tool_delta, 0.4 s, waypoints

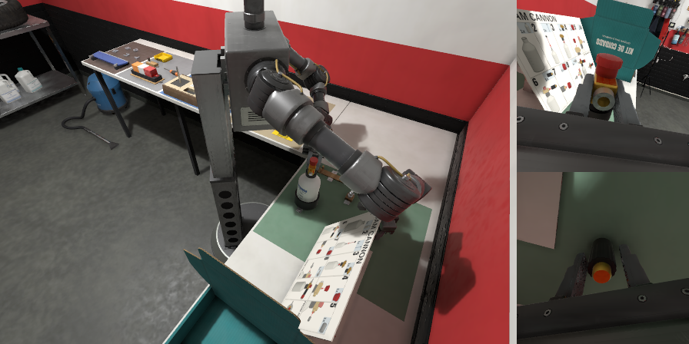R 436 871 495, 0 100 0, 7 0 100, 44. L 197 685 670, -32 0 -95, -95 1 32, 26. Base. Camera 907, -1 73 68, 100 1 0

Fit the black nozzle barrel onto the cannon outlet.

R501500500500500500457 L500500500500500500474 B500500500
